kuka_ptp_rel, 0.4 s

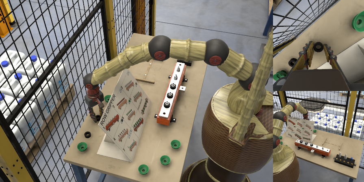R joints -30 56 22 52 0 49 45, 696 378 844, 0 0 -100, -27 -96 0, 36. Torso joints 303. Base. Camera -142 1054 2136, 44 -54 -72, -79 -61 -2

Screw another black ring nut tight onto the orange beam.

GRIP(22.2)
